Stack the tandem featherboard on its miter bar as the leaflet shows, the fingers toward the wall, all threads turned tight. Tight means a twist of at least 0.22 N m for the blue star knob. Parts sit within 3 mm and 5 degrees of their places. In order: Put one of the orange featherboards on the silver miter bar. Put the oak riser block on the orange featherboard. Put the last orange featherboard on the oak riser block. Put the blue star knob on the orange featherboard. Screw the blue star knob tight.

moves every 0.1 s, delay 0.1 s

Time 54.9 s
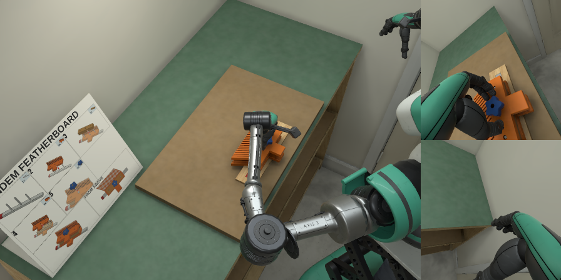C552 R650756543500600500464500593096t515488623i521606624m504606625r487607622l472604602e737744510 L547790472500600499475499403046t515483624i524422626m506423626r490460566l478460559e532745367

L501500500501449500500i499501500
L500499500501448500500l501501501
L500499500501446501500e493480527
Re499504501 L500500500500444501500
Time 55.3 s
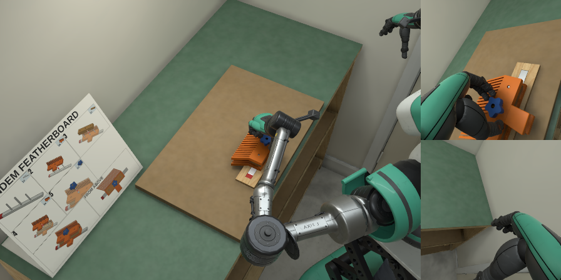C552 R650756543500600500464500593096t515488623i521606624m504606625r487607622l472604602e737744510 L547790472502600500546499411045t515483624i523423626m506423626r490460566l478461559e532746367

L500500501500443501500
L501500501500442500500e498467561
L501499501500442500500e505465562
L501499500499444501500
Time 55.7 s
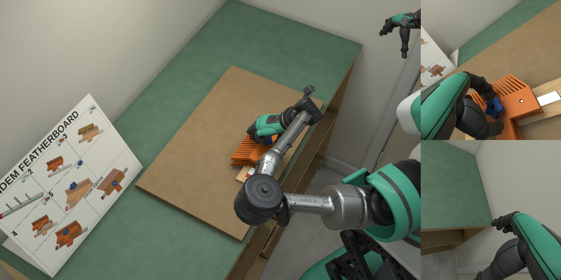C552 R650756544500600500464500593096t515488623i521606624m504606625r487607622l472604602e736744510 L547790472502600502597498474045t515483624i523423626m506423626r490460566l479461560e530734386

L501499499498461501500
hold
L500500499499497500500
hold
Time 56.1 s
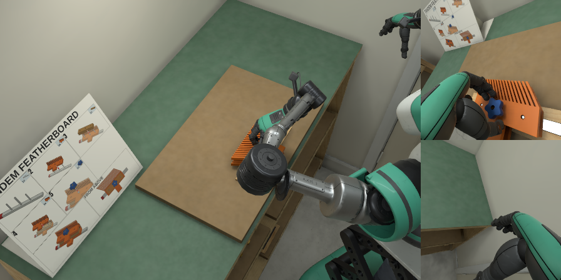C552 R650757544500600500464500593096t515488623i521606624m504606625r487607622l472604602e736744510 L547790472500600501598499518045t515483624i523423626m506423626r490460566l479461560e532727402

Lt500498500i500503500m501502500
Lt500495500i500506500m501506500
L500500500500501500500i500506500
L500500500500502500500t500496500i500506500m500506500
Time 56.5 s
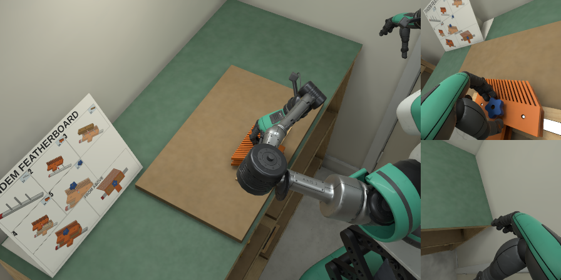C552 R650756544500600500464500593096t515488623i521606624m504606625r487607622l472604602e736744510 L547790472500600500598500518038t515480624i523427626m507427626r490460566l479461560e532727402

L500499500500503500500t500496500i500502499m500506499
L500499500500503500500t500496500m500506499
L500499500500503500500t500496500m500506500
L500500500500506500500t500496500m500505500
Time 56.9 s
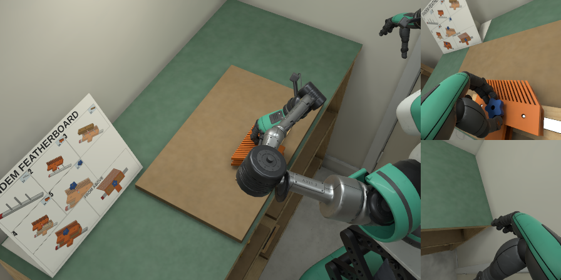C552 R650756544500600500464500593096t515488623i521606624m504606625r487607622l472604602e736744510 L547790472500600501599499514030t515476624i523429625m507434625r490460566l479461560e532728401

L500500500500512500500t500498500m499500500
L500500500500527500500t500494499i500503500m500502499r500500499l500500499e496504473
L500500500500545500500t501489497i500506499m500504498r500500497l500500497
L500500499500554500500t500488497m500505498l501500497
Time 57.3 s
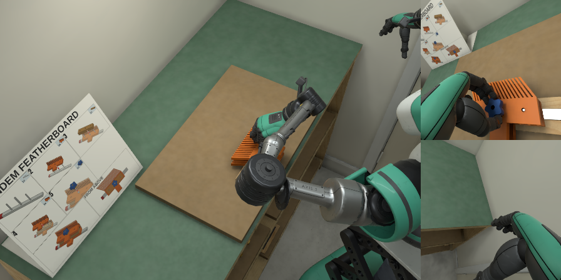C552 R650756544500600500464500593096t515488623i521606624m504606625r487607622l472604602e736744510 L547790472501600500599499486028t515474625i524430625m506435625r490460565l479461559e531729396

L499500499500557501500t500490498r500500497
L499500499500556501500t500489497i499506499m500506498r500500497l501499497
L500500499500555501500t500488497i499507499
L500500500500553500500t500487496r500500497l500500498
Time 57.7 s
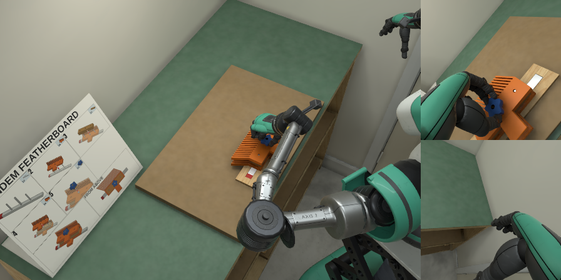C552 R650756544500600500464500593096t515488623i521606624m504606625r487607622l472604602e736744510 L547790472501600499558499418025t516473624i524430625m506436625r490460561l479460555e531741373

L499500500500552500500t499486496i498510498m500508497r500500497l500500498
L500500500500551499500l500500498
L500500500499550499500r500499498l500499498
L500500500499550499500e495489516
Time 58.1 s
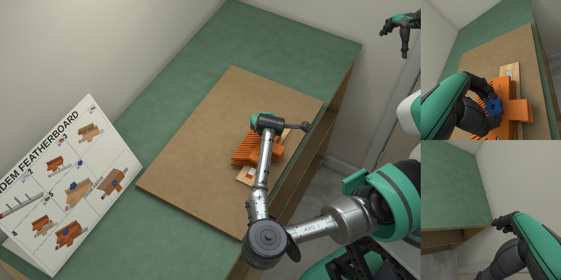C552 R650756544500600500464500593096t515488623i521606624m504606625r487607622l472604602e736744510 L547790472500600499487499401024t516472624i524430625m506436625r490460558l479460553e533747365

L500499500499553499500
Re501498500 L501499500499556499500r499499499l500499499e492481536
L501500500499558499500
L500499500499558500500
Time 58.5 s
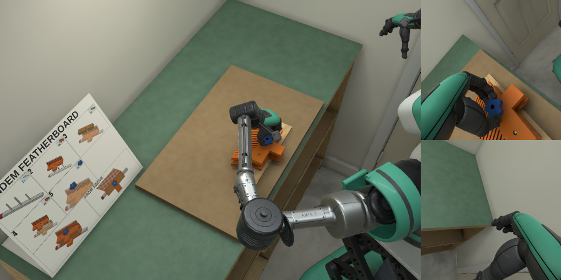C552 R650757543500600500464500593096t515488623i521606624m504606625r487607622l472604602e737743510 L547790472499600499422499438024t515472624i524430625m506436625r490459557l478459551e530741375

L501499500499558500500r500499499e498488551
L501499499499558500500
L501499499499557500500e504490552
L501499500499552500500t500489497i499508498m500506498r500499499
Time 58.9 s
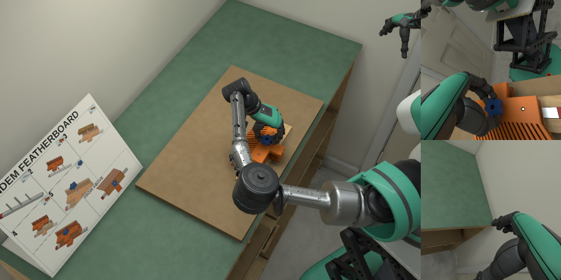C552 R650756544500600500464500593096t515488623i521606624m504606625r487607622l472604602e737744510 L547790472499600500401499516024t515472624i524430625m506436625r490458556l478459551e529737395

L500499500499532500500t500491498i499507499m500505499
L500499500499512501500
hold
hold
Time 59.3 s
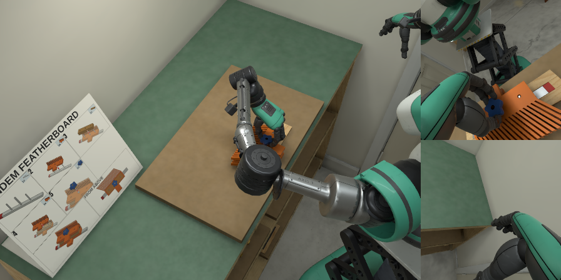C552 R650756544500600500464500593096t515488623i521606624m504606625r487607622l472604602e737744510 L547790472500600500415500552025t515473624i524431626m506437625r490457556l478459551e531735407

L500499500500499500500t500493499i499504499m500503499
L500499500500498500500t500498500i500501500m500501500
L500499499501497500500t500501500i500499500m500499500
L500499499501497500500i500498500m500498500
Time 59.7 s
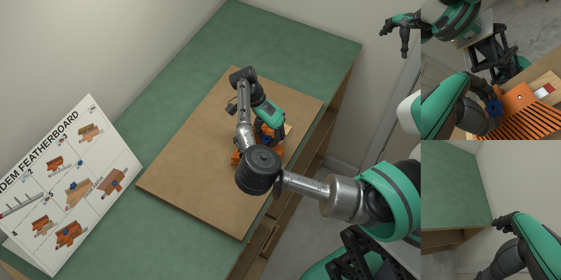C552 R650756544500600500464500593096t515488623i521606624m504606625r487607622l472604602e737744510 L547790472499600499414500550026t515474625i524430626m506436625r490457556l478459551e531735407

L500500500500493500500t500502500i500498500m500498500
L500500500500485500500t501502500i500497500m500497500
L500500499500469500500t501506500i500494500m500491500r500501502l500501501e496500475
Re499503501 L499499499500453500500t501510500i500493500m500489500r500501504l500501503
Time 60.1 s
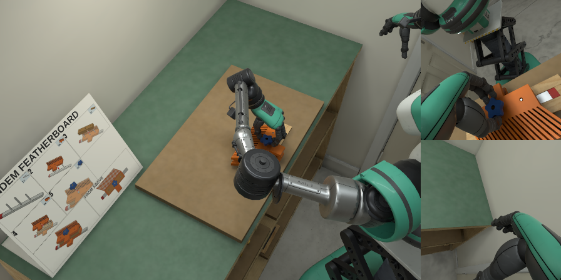C552 R650757544500600500464500593096t515488623i521606624m504606625r487607622l472604602e737744510 L547790473499600500407499536032t514477625i524427626m506433626r490457556l478459551e530736404

L499499499501444500500t501509500i500496500
L500501498501442500500t500504500i500500499m501496500r500501506l501501505e500511447
L499499499501442500500t500499500
L500499499501442499500i500501500r500500504l500500503
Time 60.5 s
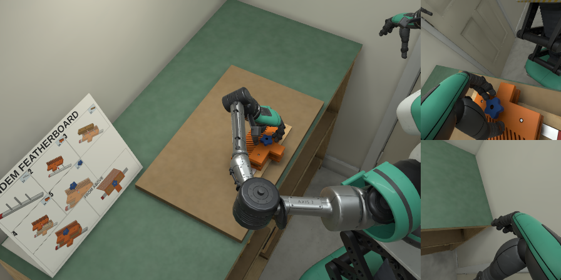C552 R650756544500600500464500593096t515488623i521606624m504606625r487607622l472604602e736744510 L547790472499600498409498459048t515485625i524423625m506423626r490459562l479460556e529738386

L500500499502444499500r500500502l500500502
L500500499502447500500r500500502l500500502
L500500500501448500500
L500499500501449500500
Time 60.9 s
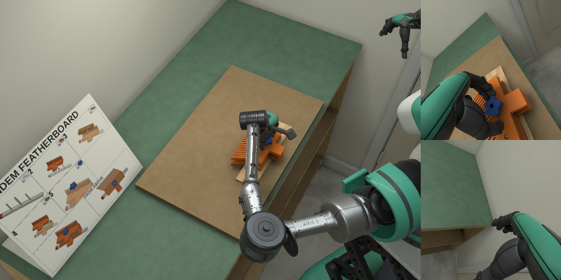C552 R650756543500600500464500593096t515488623i521606624m504606625r487607622l472604602e736744510 L547791472500600498465499406046t515484625i524423626m507423626r490459565l478460559e532745368

L500499500501449501500
L500499500501449501500
L501499500501447501500
Re500500501 L501499500501445500500e492477534
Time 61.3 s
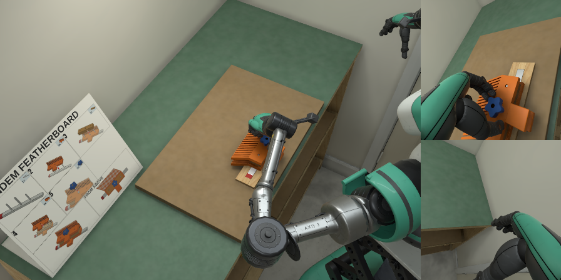C552 R650756543500600500464500593096t515488623i521606624m504606625r487607622l472604602e736744510 L547790472501600499537499407046t515483625i524423626m507423626r490459565l478460559e533746366

L500499501501443500500
L499499500500442501500
L501499500499442501500e501465563
L502499500499443500500
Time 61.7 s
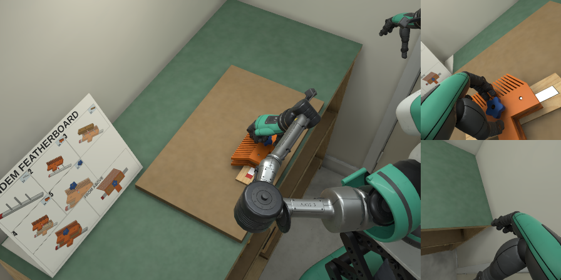C552 R650756544500600500464500593096t515488623i521606624m504606625r487607622l472604602e736744510 L547791472502600501593499464046t515483625i524423626m507423626r490459565l478460559e530736383

L501499500499451501500e508481551
L501500500499472501500
hold
L500500499499499500500
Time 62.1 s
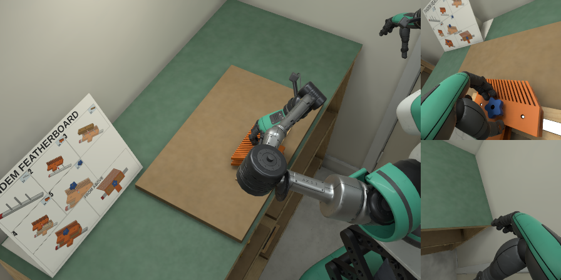C552 R650757544500600500464500593096t515488623i521606624m504606625r487607622l472604602e736744510 L547790472500600501598500519046t515483625i524423626m507423626r490459565l478460559e532728402

L500500499
Lt500495500i500505500m500505500
L500500500500502500500i500506500
Lt500495500i500506500m500506500
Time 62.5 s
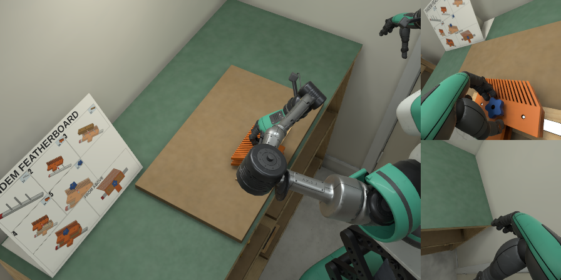C552 R650756544500600500464500593096t515488623i521606624m504606625r487607622l472604602e736744510 L547790472500600501598500519041t515481625i524426626m507426626r490459565l478460559e532728402

L500499500500502500500t500495500i500506500m500506500
L500499500500503500500t499495500i500503500m500506500
L500499500500503500500t499495500i499501500m500506500
L501500500500504500500t500499500m500506500
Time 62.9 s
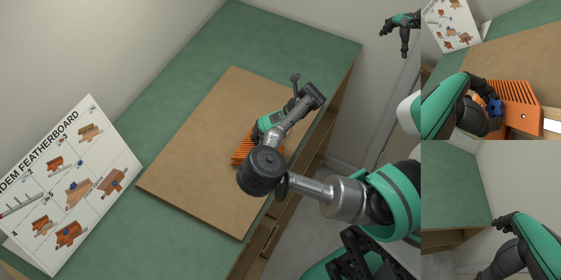C552 R650756544500600500464500593096t515488623i521606624m504606625r487607622l472604602e736744510 L547790472500600501599500515030t515476625i524430626m507433626r490459565l478460559e532728401

L501500500500509500500m500506500
L500500500500519500500m500506499
L499500499500536500500m500507499e496509464
L499500500499550500500m500507499
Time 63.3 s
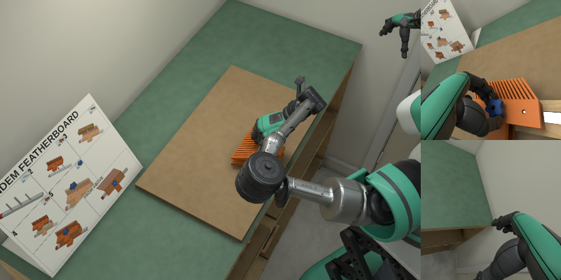C552 R650756544500600500464500593096t515488623i521606624m504606625r487607622l472604602e736744510 L547791472501600500600499494028t516476625i523429626m507437626r490459565l478460559e531729398

L500500499499556500500t499494499i500503499m500502499
L500500499500557500500t499488497i500506498m499504497r500500499l501500499
L501500499500556500500t499482495i500508498m499507496r500500497l501500497
L500500499500555501500t499482495i499510498m499509496
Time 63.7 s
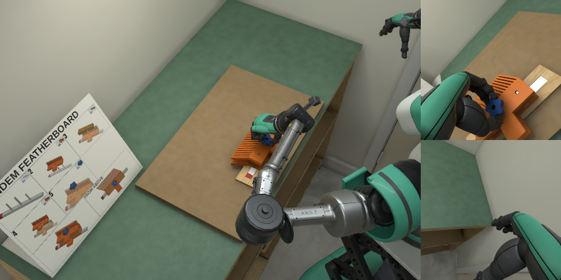C552 R650756544500600500464500593096t515488623i521606624m504606625r487607622l472604602e736744510 L547791472501600499566498425026t517474625i524430625m506438626r490459565l479460558e530739376

L500500499501553500500t499484496m500510496r500500497
L500499499501551499500t499485496r500500497l500500498
L500500500500550499500l500500498
L500500500500550500500r500500497l500499498e497493510
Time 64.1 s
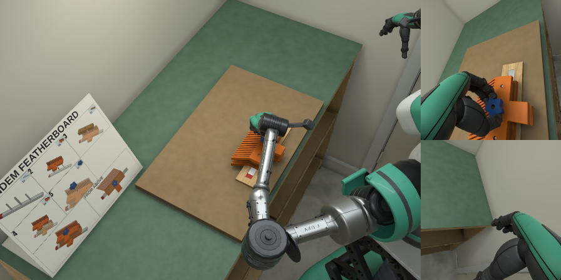C552 R650756544500600500464500593096t515488623i521606624m504606625r487607622l472604602e736744510 L547790472500600499496499400024t517473624i524430626m506438626r490459561l479460555e533747365

L500499499499552500500
Re501499500 L500499499499555499500r500499497l500499498e492482531
L500500499499557499500
L500499499499557499500
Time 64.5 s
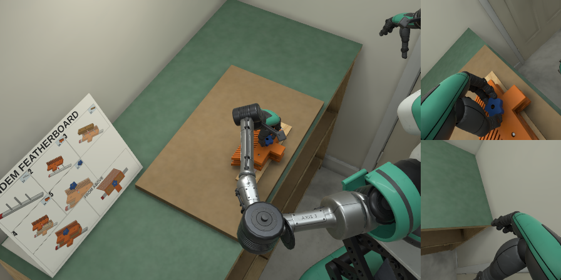C552 R650757544500600500464500593096t515488623i521606624m504606625r487607622l472604602e737744510 L547790472499600499429499430024t516473624i524430626m506437626r490459558l479459553e531743373

L501499499499558499500t499486496r499499498l500499498e497485552
L500499499499558500500
L500499499499558500500
L500499499499557500500e506493549
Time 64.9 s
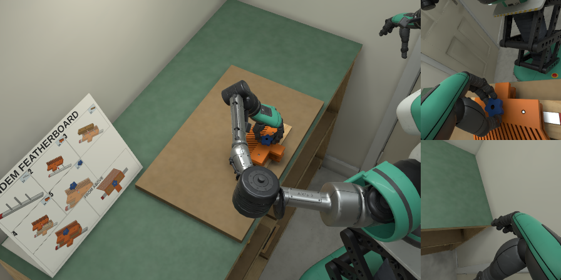C552 R650757544500600500464500593096t515488623i521606624m504606625r487607622l472604602e736744510 L547790473499600500400499505024t516473624i524431626m506437626r490458556l478458551e529737393

L500499499499543500500t500488497i499508498m500509496r500499500
L500498499499520501500t499490498i499507499m500508497
hold
Lt500488497
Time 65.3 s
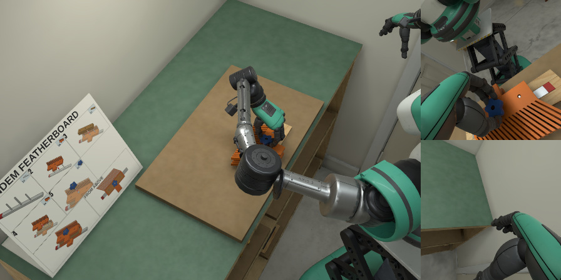C552 R650757544500600500464500593096t515488623i521606624m504606625r487607622l472604602e736744510 L547790472500600500414500552025t515474625i524432626m506438626r490457556l478458551e531735407

L500499499500500500500t501486497i499506498
L500499500500499500500t501493499i499503499m500504499
L500499500500498500500t501500500i500499500m500499500
L500499499500497500500t500501500i500499500
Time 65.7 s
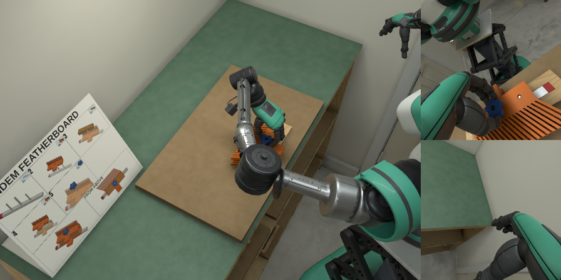C552 R650756544500600500464500593096t515488623i521606624m504606625r487607622l472604602e736744510 L547790473500600500414500552025t515475625i524431626m506438626r490457556l478458551e531735407

L500499499500497500500t500502500i500498500m500498500
L500499499500495500500t500502500i500498500m500498500
L500500499501490500500t500504500i500497500m500497500
L500500499501476500500t501508500i500493500m500487499r500501502l500501501
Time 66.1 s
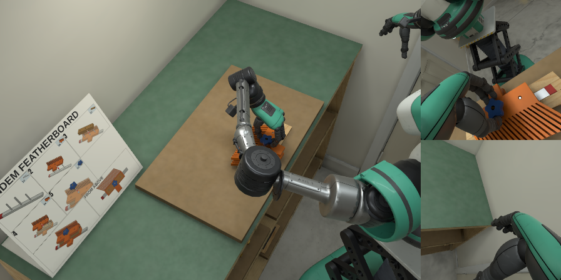C552 R650756544500600500464500593096t515488623i521606624m504606625r487607622l472604602e736744510 L547790472500600499411500546030t514477625i524429626m506435626r490457556l478458551e531735406

L499500500500458500500m500484499r500502506l501502505e495503466
Re499502501 L499499499500446500500t501504500i499497500m500490499r500501505l500502504
L500499499501442500500m500498500r500501503l501501506e499508448
L500501499501442500500r500502503
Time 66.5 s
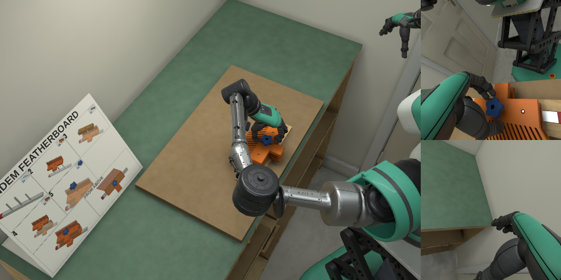C552 R650756544500600500464500593096t515488623i521606624m504606625r487607622l472604602e737744510 L547790472499600499401499486047t515484625i524423626m506421625r490459561l478460555e529737394

L500499500501442499500m500502500r500502503l501501504
L500499499502444499500t500499500r500501503l500500502
L500499499502446500500l500500501
L500499499501447500500r500499501
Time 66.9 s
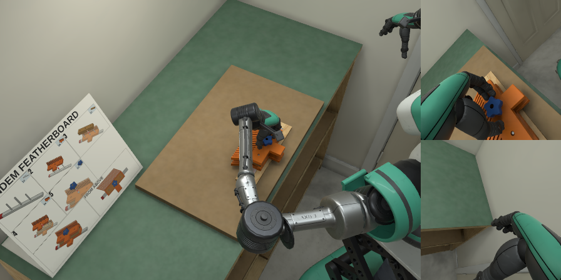C552 R650756544500600500464500593096t515488623i521606624m504606625r487607622l472604602e736744510 L547791472500600499442499419046t515484625i523423626m506423625r490461564l479461559e531743373

L500499500501448500500r500499501
L500499500501449500500r500499501
L500499500501449501500
Re500500501 L500499500501448501500e496486514
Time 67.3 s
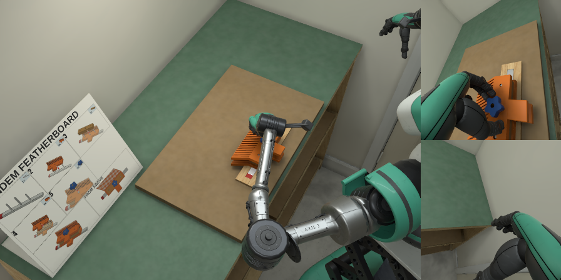C552 R650756544500600500464500593096t515488623i521606624m504606625r487607622l472604602e736744510 L547791472501600499512498401045t515483625i523423626m506423625r490460566l479461559e533747365

L501499500501446501500
L500499501501444501500
L501500501500442500500e494466555
L501499501500442500500
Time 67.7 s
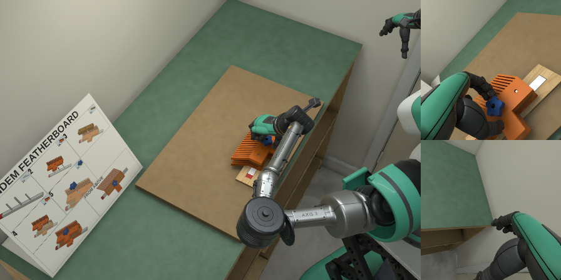C552 R650756543500600500464500593096t515488623i521606624m504606625r487607622l472604602e736744510 L547791472502600500579499438045t515483625i523423626m506423625r490460566l479461559e531739375

L500499500500442501500e505469562
L501500500499445501500
L501499500499463501500
hold
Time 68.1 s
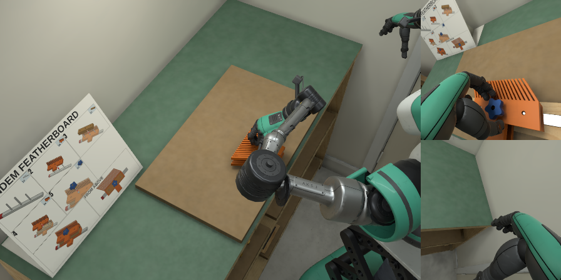C552 R650756544500600500464500593096t515488623i521606624m504606625r487607622l472604602e736744510 L547791472501600501599499513045t515483625i523423626m506423625r490460566l479461559e532728398

L500499499499497500500
hold
hold
L500500500500505500500t500497500i500503500m500502500
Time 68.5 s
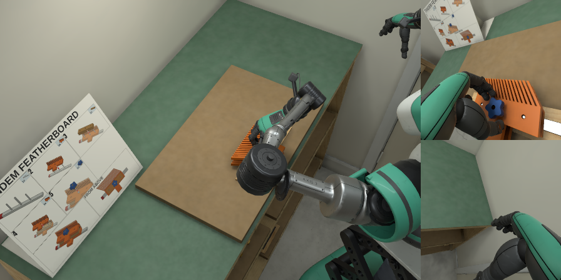C552 R650756543500600500464500593096t515488623i521606624m504606625r487607622l472604602e736745510 L547791471500600501598499519045t515483625i523423626m506423625r490460566l479461559e532727402

L500500501500509500500t500494500i500506500m500505500
L500500500500508500500
L500499499500505500500t500494500i500506500m500505500
L500499499500503500500t500495500i500506500m500505500
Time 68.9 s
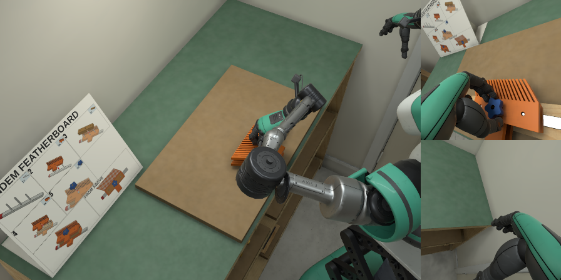C552 R650756544500600500464500593096t515488623i521606624m504606625r487607622l472604602e736745510 L547791472501600500600499509035t515478625i523428626m506428625r490460566l479461559e532728400

L500500500500503500500t500495499i500501499m500505500
L501500500500507500500t500499499m500505500
L500500500500515500500m500505500e499502487
L499499500500531500500m500505500
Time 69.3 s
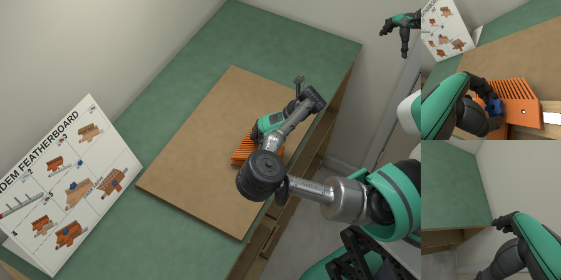C552 R650756544500600500464500593096t515488623i521606624m504606625r487607622l472604602e736745510 L547791472501600500600499501029t516475624i524429625m506433625r490460566l479461559e532728398

L499499499500546500500t499496499m500501499
L500499499500554501500t500489498i500504499m500502498r500500498l500500498e498526442
L500500499500556501500t500484496i499506499m500505497r500500497l501500497
L500500499500555501500i499507499m500506498
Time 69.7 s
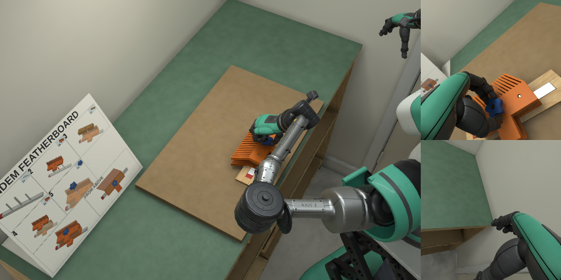C552 R650756544500600500464500593096t515488623i521606624m504606625r487607622l472604602e736745510 L547791472501600499579499439027t517474624i524429625m506434625r490460565l478461558e530735381

L499500500500554500500i499508499m500507498r500500497l501499497
L499500500500553500500r500500497
L500500500500552499500t499487497m500508497l500500498
L500500500500551499500i499509498r500500497l500500498
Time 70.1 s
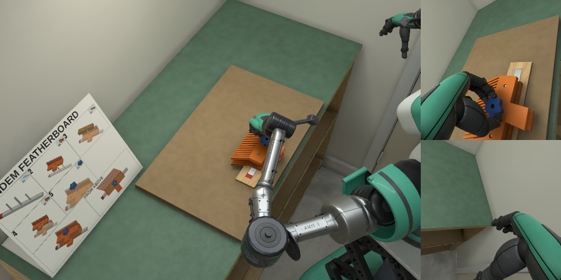C552 R650756544500600500464500593096t515488623i521606624m504606625r487607622l472604602e736745510 L547791472500600499514499401025t517472624i524430625m506435625r490460561l479460555e533746366

L500500500500551499500
L500500500499552499500r500499497l500499498e494488522
L501500500499554499500
Re501499500 L501499500499556500500e492481541
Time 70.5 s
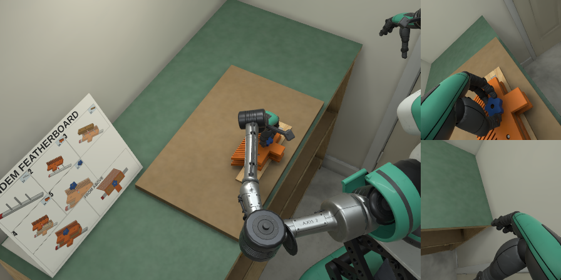C552 R650756544500600500464500593096t515488623i521606624m504606625r487607622l472604602e736744510 L547791472499600499444499417024t516472624i524430625m506435625r490459558l479459553e532744369

L501499500499557499500t500487497i498509498r500499499l500499499
L501499500499557500500
L501499500499556500500e500488552
L501499500500556500500t500489497i499508498m501506498r499499499l500500499
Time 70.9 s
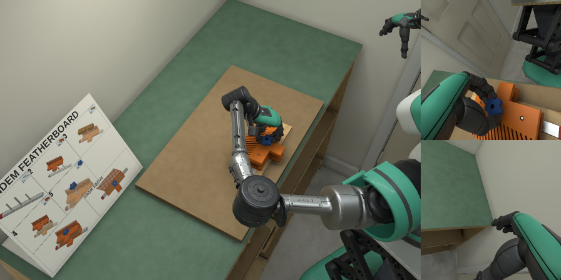C552 R650757544500600500464500593096t515488623i521606624m504606625r487607622l472604602e736744510 L547791472499600500401499484024t515472624i524430625m505436625r490458557l478458551e529738387

L501499500500556500500t500491498i499507499m501505499e506491548
L501499499499544500500r500499499
L501499499499523500500t501489497
Lt501490497m500504498r500499500
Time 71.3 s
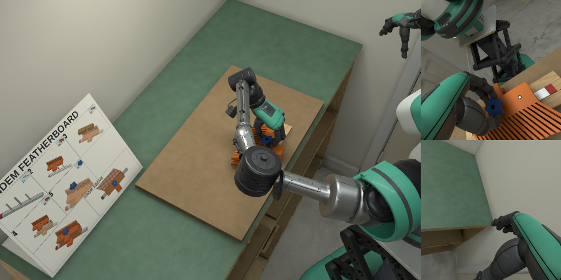C552 R650756544500600500464500593096t515488623i521606624m504606625r487607622l472604602e736744510 L547791472500600500414500550025t515473625i524431625m506436625r490457556l478458551e531735406

hold
hold
L500499499500499501500t500495499i499503499m500502499
L500499499500498501500t500500501i500499500m500500501
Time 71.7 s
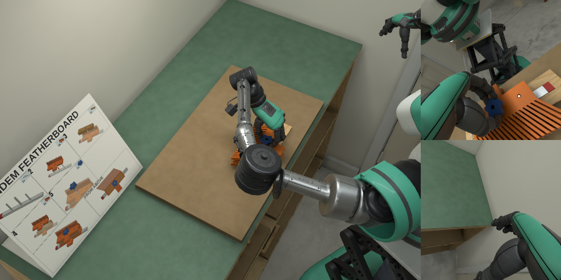C552 R650756544500600500464500593096t515488623i521606624m504606625r487607622l472604602e736744510 L547791472500600500415500552025t515473624i524431625m506436625r490457556l478458551e531735407

L500499499500497500500t500501500m500499500
L499499500500496500500t500501500i500498500m500498500
L499500500500493500500t501502500i500498500m500497500
L500500500500486500500t501503500i500497500m500497500
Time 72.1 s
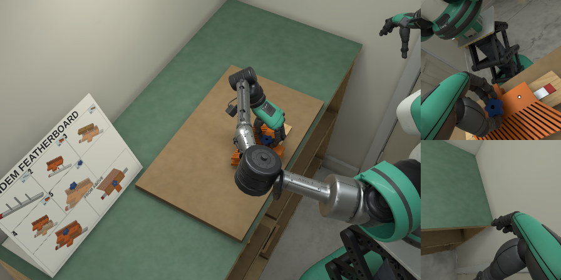C552 R650756544500600500464500593096t515488623i521606624m504606625r487607622l472604602e736744510 L547790472499600500412499548029t515475625i525429625m506434625r490457556l478458551e531735406

L500500499501469500500t500508500i499492500m501488500r500502503l500501503e495503475
L500499499501452500500r500501504
Re500499500 L499499498501444499500i499497500m500493500r500502507l501502506e497506450
L499500498501442499500i500501500l501501503
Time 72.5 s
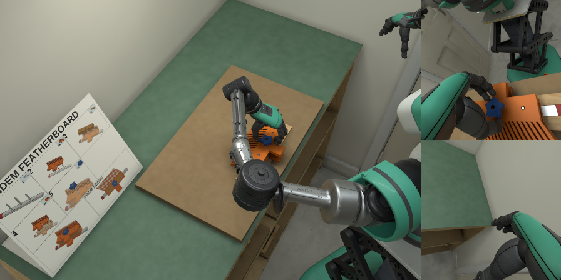C552 R650756544500600500464500593096t515488623i521606624m504606625r487607622l472604602e737744510 L547790472499600499400499499045t515482625i524421626m507423625r490458559l478459553e529736397

L500500499501442499500r500500503
L500499500501443500500r500500502l500500502
L500500499501445500500r500500502
L500499499502446500500
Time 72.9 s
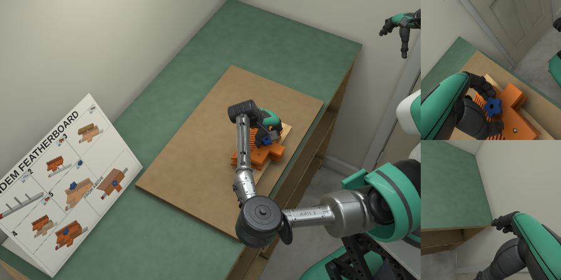C552 R650756544500600500464500593096t515488623i521606624m504606625r487607622l472604602e737744510 L547791472499600498433498426046t515483625i524423626m506423625r490459564l478461557e530741376

L500499499502448500500r500500502l501500502
L500499500501449500500r500501501
L501499500501449500500
L501500500501448500500
